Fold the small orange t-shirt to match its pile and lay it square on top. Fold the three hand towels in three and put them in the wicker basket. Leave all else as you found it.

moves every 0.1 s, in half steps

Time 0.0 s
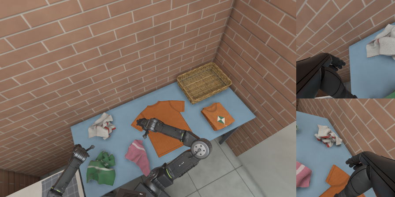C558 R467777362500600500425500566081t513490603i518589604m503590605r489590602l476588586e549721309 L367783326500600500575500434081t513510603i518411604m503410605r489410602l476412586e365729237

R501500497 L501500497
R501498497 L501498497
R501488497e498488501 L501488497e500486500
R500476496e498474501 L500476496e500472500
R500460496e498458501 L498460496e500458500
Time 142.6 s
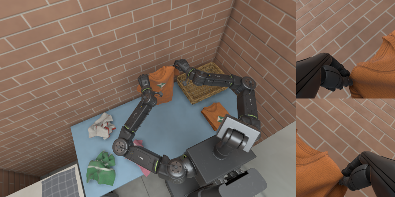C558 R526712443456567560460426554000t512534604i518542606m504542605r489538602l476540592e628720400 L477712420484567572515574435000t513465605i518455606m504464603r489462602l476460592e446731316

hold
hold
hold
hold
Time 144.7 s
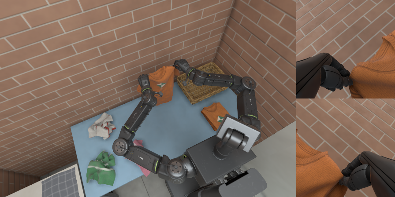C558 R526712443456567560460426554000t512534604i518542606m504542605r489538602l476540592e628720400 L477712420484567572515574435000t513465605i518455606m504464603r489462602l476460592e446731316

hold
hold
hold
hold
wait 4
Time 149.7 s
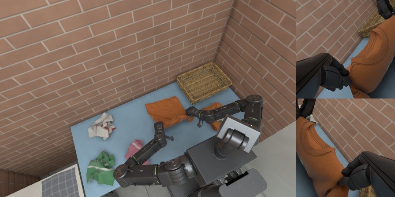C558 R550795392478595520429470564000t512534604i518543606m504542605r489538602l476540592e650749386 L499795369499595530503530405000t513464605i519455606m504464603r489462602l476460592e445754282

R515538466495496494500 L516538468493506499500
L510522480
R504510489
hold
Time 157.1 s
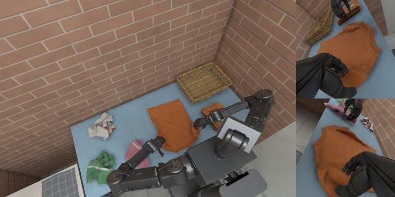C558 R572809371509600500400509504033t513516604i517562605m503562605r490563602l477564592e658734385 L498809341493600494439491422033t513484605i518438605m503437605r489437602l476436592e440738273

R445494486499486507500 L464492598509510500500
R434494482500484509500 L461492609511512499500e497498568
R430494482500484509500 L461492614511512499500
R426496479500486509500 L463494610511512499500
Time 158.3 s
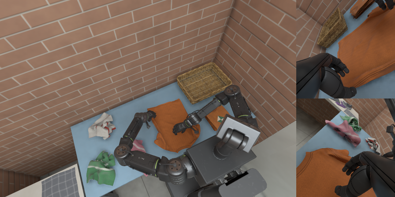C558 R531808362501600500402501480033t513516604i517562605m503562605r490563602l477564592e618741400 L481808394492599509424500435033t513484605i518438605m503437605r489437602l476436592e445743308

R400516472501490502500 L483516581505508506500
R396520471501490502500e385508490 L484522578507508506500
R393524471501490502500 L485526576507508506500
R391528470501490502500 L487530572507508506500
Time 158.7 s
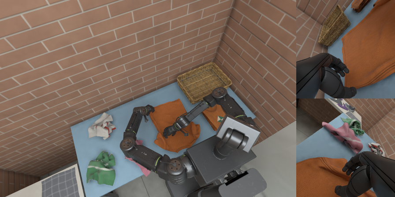C558 R513811357501600500403501474033t513516604i517562605m503562605r490563602l477564592e599743398 L478811409490599512421500438033t513484605i518438605m503437605r489437602l476436592e452747319

R391532470501490502500 L488534570507508506500
R393532471501492502500 L492534563507508506500
R401530473501494502500 L495532555504506505500
R419526478501496502500 L498528543504506505500
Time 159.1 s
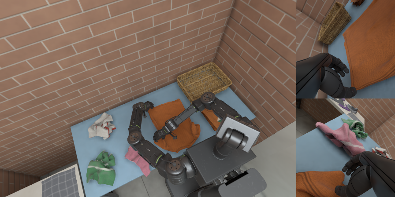C558 R494817352501600500405501469033t513516604i517562605m503562605r490563602l477564592e580746392 L476816420489598516418501442033t513484605i518438605m503437605r489437602l476436592e462751330

R439522482501496502500 L499522531
R464514490
L503508505
hold
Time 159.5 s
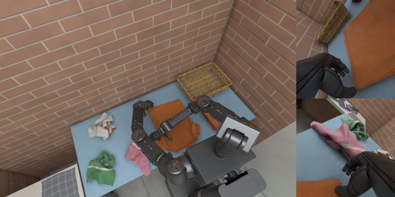C558 R488819351501600500405501468033t513516604i517562605m503562605r490563602l477564592e573747387 L476819423489598517418500443033t513484605i518438605m503437605r489437602l476436592e468753334

hold
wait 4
R505500497 L504498498
hold
hold
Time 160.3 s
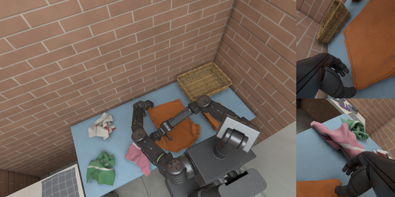C558 R488819351500600500405500468033t513516604i517562605m503562605r490563602l477564592e573748387 L476819423488598517418500443033t513484605i518438605m503437605r489437602l476436592e468753334

hold
R502508499e504512498 L504506498502500499500
R501516502e506522495 L504514498
R500526504501500497500e506534489 L502526499505500496500
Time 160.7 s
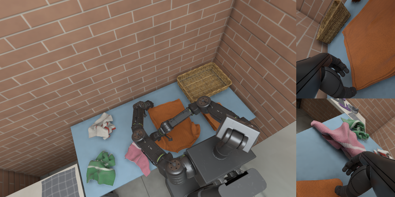C558 R488820351500600500405501468033t513516604i517562605m503562605r490563602l477564592e573749387 L476820423489598518418501443033t513484605i518438605m503437605r489437602l476436592e468754334

R501534506 L502534499506500493500
R501536506501500497500 L502536499506500493500
R501534506501500497500e500524487 L504534498506500493500
R500528504e500524487 L503528496504500494500
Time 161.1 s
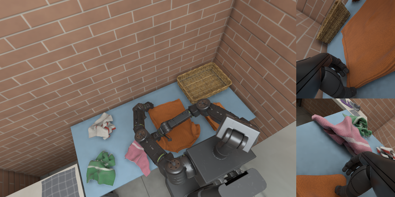C558 R488826352503600501405503468033t513516604i517562605m503562605r490563602l477564592e574754385 L476826423493598521418506443033t513484605i518438605m503437605r489437602l476436592e472757336

R501522502e504522489 L504522498505500496500
Re502514495
R502506499 L504506498
L501502497500500500500
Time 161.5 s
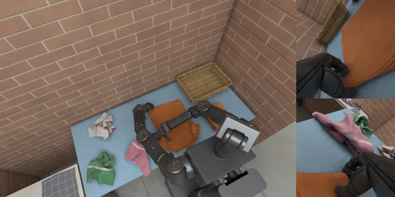C558 R488828352503600501405503468033t513516604i517562605m503562605r490563602l477564592e574758383 L476828423495597522418509443033t513484605i518438605m503437605r489437602l476436592e475759336

L501500497
hold
Lt500501500
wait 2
R502504499 L504502498
R502506499 L502504499
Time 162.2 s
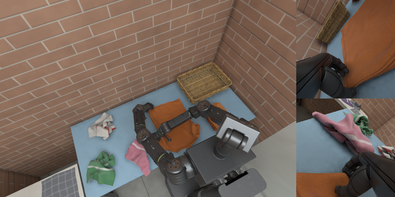C558 R488828352503600501405503468033t513516604i517562605m503562605r490563602l477564592e574758383 L476828423495597522418509444034t513484604i518438605m503437605r489437602l476436592e475759337

L502506499
R502506499 L502506499
R503508501
R503508501
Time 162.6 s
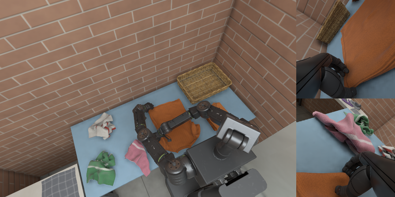C558 R488828352503600501405503468033t512516604i517562605m503562605r490563602l477564592e574758383 L476828423495597522418508443034t513484604i518438605m503437605r489437602l476436592e476759338

Lt499499500
hold
Rt500499500
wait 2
R504506500t500504500i500496500m500496500r500495500l500495500 L504504498t500495500i500504500m500505500r500505500l500505500
R507506501 L507504501
R510506502t500504500m500496500r500495500l500495500 L508506503i500505500r500505500l500505500
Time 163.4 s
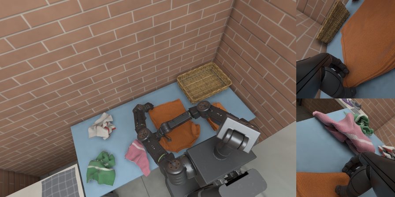C558 R488828352503600501405503468029t512518604i517560605m504560605r490560602l477561592e574758383 L476828423495597522418508443029t512483604i518440605m503441605r489441602l476439592e476759337

R511506504t500504500i500497500m500496500r500495500l500495500 L511504504t500495500i500505500m500505500r500505500l501505500
R511506504t500504500i500497500m500496500r500495500l500495500 L511504504m500505500r500505500l501505500
R512506503i500497500m500496500r500495500l500495500 L511504504t501495500i500505500m500505500r500505500l500505500
R512506503t500503500i500497500m500495500r500495500l500495500 L511504504t501495500i500505500m500505500r500505500l500505500
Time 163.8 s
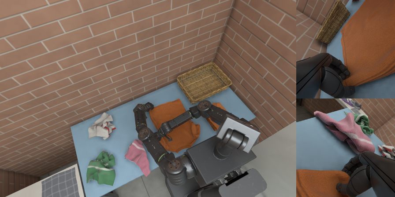C558 R489828353503600501405503468020t513523604i517556605m504555605r490554602l476555592e575758384 L478828424495597522418508444021t511480605i517446605m503446605r489446602l477445592e477758339

R512504503t500503500i500497500m500495500r500495500l500495500 L511504504t501494500i500505500m500505500r500505500l500505500
R510504502i500497500m500495500r500495500l500495500 L511504504t501494500i500505500m500505500r500505500l500505500
R507506501t500501501i500496500m500495500r500495500l501495500 Lt502494500i500505500m500505500r500505500l500505500
Rt500501501m500495500r500495500l501495500 Lt502493500i500505500m500505500r500505500l500505500
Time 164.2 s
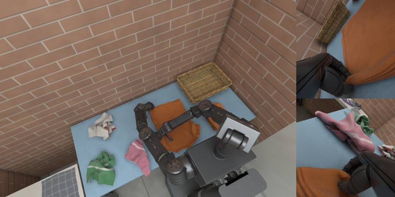C558 R490828353503600501405503468011t513527604i517553605m504549605r490548602l477549592e577758384 L479828425495597522418508444011t511475605i518452605m503452605r489452602l477451592e479758339

Rt500501501i500496500m500495500r500494500l500495500 Lt502493500i500505500m500505500r500505500l500505500
Rt500503501i500496500m500495500r500494500l500495500 Lt501493500i500505500m500505500r500506500l500505500
Rt500503500i500496500m500495500r500494500l500495500 L501506497t501493499i500506499m500506499r500506500l500505500
R502506499t500504500i500495500m500495500r500495500l500495500 Lt501491499i500506498m500506499r500505500l500504500
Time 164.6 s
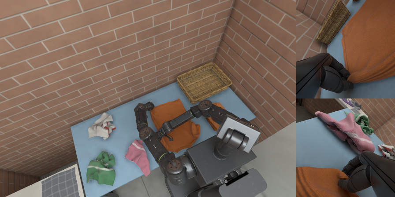C558 R491828353503600501405503468004t513529605i517549605m503544606r490541603l477543592e577758384 L479828425495597522418508444002t512471606i518456606m503457606r489459603l476457592e479758340

Rt500506500i500495500m500494500 Li500505499m500504499
Rt500503500i500495500 Lt502480493i499510496m501505497
Rt500501499i500494499 Lt505465483i498519492m501510494
Rt500501499i500493499m500497499 Lt507456472i497525486m502514491
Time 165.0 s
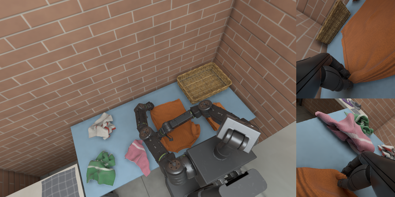C558 R491828353503600501405503468002t513529606i517545606m503541607r490538603l477540592e577758384 L479828425495597522418508444000t512469606i518456606m502457606r489462603l476460592e479758340

Ri500493498 Lm502514492
Rt500505499i500498499m500497498 Lm504514492
Rt502520493i499491496m501493496 Li497525486
Rt504534484i498485493m502489494 Lm502515492
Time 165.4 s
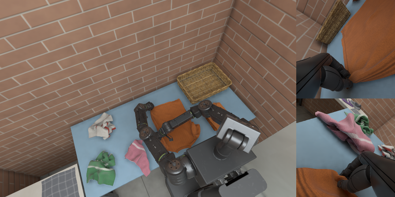C558 R490828353503600501405503468000t512528605i518541605m503540606r490538603l477540592e577758384 L479828425495597522418509444000t512469605i518456606m502457606r489462602l476460592e479758340

Rt506542475i498479488m502486492
R503506501
Rt506541475
hold
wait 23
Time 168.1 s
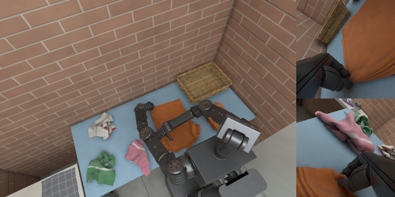C558 R491828353503600501405503468000t513531605i518543606m503540606r490538603l477540592e577758384 L479828425495597522418509444000t512469605i518457606m503457607r489462602l476460592e479758340

R504494500 L504502498499500503500
R507480501 L505496497498500505500
R512460503 L508488498498500510500
R518446505 L513480499497500512500
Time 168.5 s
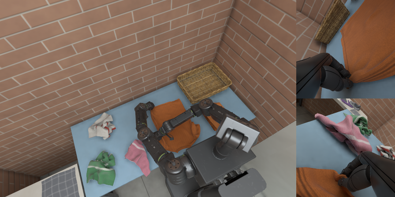C558 R492824354503600501405503468000t513531605i518543606m503541607r490538603l477540592e578757386 L479827426492597521418505443000t512468605i518457606m503457607r489462602l476460592e477758338

R525440506499502503500 L515476499498500514500t505463480i497521489m501513493
R528440507 L517476499498500514500t503471486i498517492m501511494
R532442507498500505500 L518480500498500514500t502476490i498514494m501509495
R535446508498500505500 L519482502496500515500
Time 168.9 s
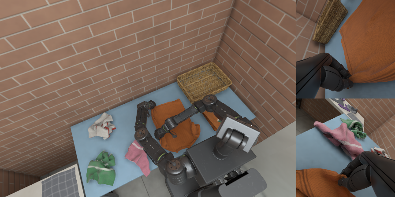C558 R496814355500600500405500469000t513531605i518543606m503541607r490538603l477540592e583752391 L481823426483597520418497443000t513469606i518456606m504457607r489462602l476460592e472756336

R542448509497500508500 L520484504496500515500
R548450508494500511500e560474529 L521486503496500515500
R555450509494500516500 L524486504497500517500
R561456507494500516500 L527488505495502518500
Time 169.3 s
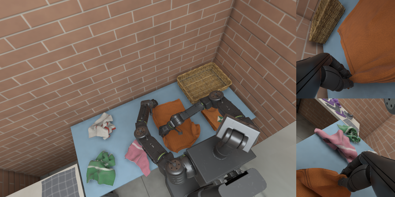C558 R504805357493600498405492469000t513531605i518543606m503541607r490538603l477540592e594749396 L485821427474595517418488444000t513469606i519456606m505457607r489462602l476460592e471752338

R563466508494500516500 L528490507495502518500
R563478508492498517500 L525494506495502518500
R564492510493498519500 L525498506495502518500
R563502512493500519500 L525500506497502517500
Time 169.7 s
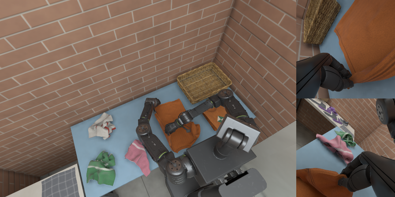C558 R514801359482598495407481469000t513531605i518543606m503541607r490538603l477540592e609749398 L489819428464592515419478445000t513469606i519456606m505457607r489462602l476460592e474749341

R566514513493500519500 L527504505497502517500
R567522515492500517500 L527506505497502517500
R568530517494500516500 L525508506497502517500
R566534518494500516500 L525510506497502517500
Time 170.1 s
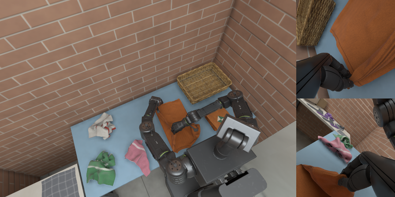C558 R525804362472596491409471470000t513531605i518543606m503541607r490538603l477540592e625750396 L492820429456588514421469446000t513469606i519456606m505457607r489462602l476460592e478748344

R562536515494500516500 L522512505496500515500
R558538515494500516500 L520512504497500512500
R551542514495500513500 L517512503496500511500
R546544514497500512500 L513512500498502510500
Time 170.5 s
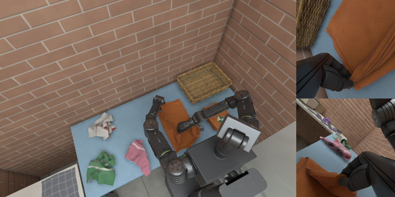C558 R535810364463592488413461471000t513531605i518543606m503541607r490538603l477540592e635748394 L496822431449585512424462447000t513469606i519456606m505457607r489462602l476460592e484748347

R541550512496500511500 L511514499498502510500
R540554510495500509500 L511516499497502508500
R536556510497500508500 L507518501497500508500
R530554508498500505500 L506516499
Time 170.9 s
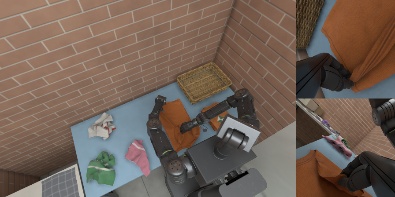C558 R541819367458590486415456472000t513532605i518543606m503541607r490538603l477540592e635745395 L497825431445583511425457449000t513469606i519456606m505457607r489462602l476460592e488750349

R522546505498500505500 L504514498500500504500
R517536503 L501510497
R509522500 L501508497
hold
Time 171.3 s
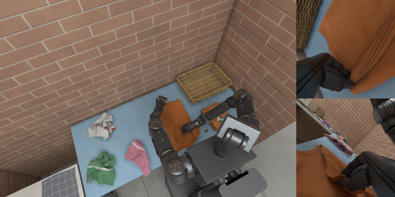C558 R544824367456589485416454472000t513532605i518543606m503541607r490538603l477540592e634746395 L497826431444582511426456449000t513469606i519456606m505457607r489462602l476460592e491751349

hold
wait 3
R496502497 L498500496
R494502496501500502500 L496500495
hold
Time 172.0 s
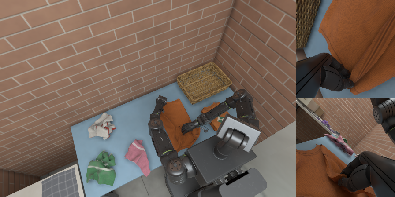C558 R544825367456589485416454472000t513532605i518543606m503541607r490538603l477540592e634746395 L497826431444582511426456449000t513469606i519456606m505457607r489462602l476460592e491751349

hold
R499500498
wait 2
R496494495501500497500
R491486491 L498498496
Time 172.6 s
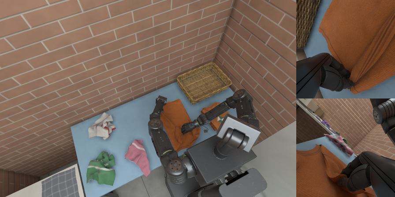C558 R543824367456589485416454472000t513532605i518543606m503541607r490538603l477540592e634746395 L497826431444582511426456449000t513469606i519456606m505457607r489462602l476460592e491751349

R485478487502500495500 L498494496498500501500
R480472485501500493500 L496492495
R479474483501500493500 L496492495
R480478485502500495500 L496494495
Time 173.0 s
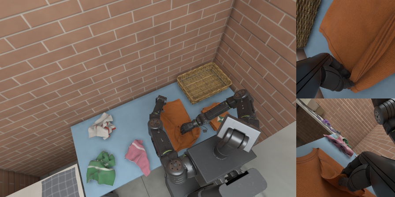C558 R541820366459590486414457472000t513532605i518543606m503541607r490538603l477540592e635747394 L497825431444582510426456449000t513469606i519456606m505457607r489462602l476460592e490750349

R482484486502500495500
R485488487 L498496496e497490504
R490496487 L496498497e499490503
R491502486 L496498495
